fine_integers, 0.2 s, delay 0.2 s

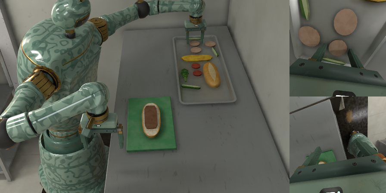R 454 -362 958, 0 0 -100, -95 -31 0, 110. L 519 610 843, -1 0 -100, -93 -38 1, 68. Base. Camera 918 -1048 1774, -32 73 -61, 93 36 -6
45416,-36196,95760,-25395,18475,19,11000,51917,60951,84333,26040,-17488,-127,6757,0,0,0

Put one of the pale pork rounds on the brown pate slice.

45379,-36205,95783,-25391,18474,19,11000,51930,61029,83563,26057,-17499,-114,2957,-8,-2,0
